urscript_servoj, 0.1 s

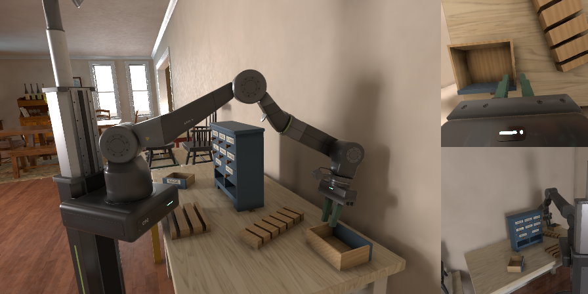R joints -24 76 43 -4 75 165, 684 192 840, -19 -16 -97, -66 75 0, 24. Torso joints 536. Base. Camera 642 -585 1252, -38 90 -21, 93 38 -4
servoj([-0.4227, 1.3204, 0.7510, -0.0744, 1.3073, 2.8725])
rq_move(200)
set_torso([0.536])
set_base([0.000, 0.000, 0.0000])

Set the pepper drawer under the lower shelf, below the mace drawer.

servoj([-0.4231, 1.3442, 0.7451, -0.0748, 1.2882, 2.8745])
